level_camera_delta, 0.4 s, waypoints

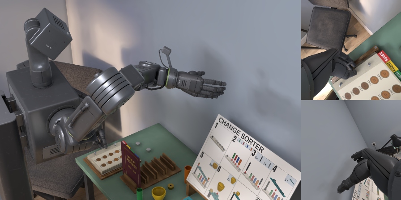R 178 813 1318, 81 27 52, 55 -5 -83, 81, tips 13 -10 103, 18 89 104, 3 90 105, -11 90 102, -24 88 86. L -230 1434 1758, 42 73 -54, 44 -68 -58, 7, tips 12 -29 105, 20 -49 106, 5 -49 105, -9 -34 53, -18 -33 49. Base. Camera 2208, -1 56 83, 100 2 0

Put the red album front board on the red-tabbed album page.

R500500500 L500494501498500498499t500500500i500500500m500500500r500500502l500500501 B500500500
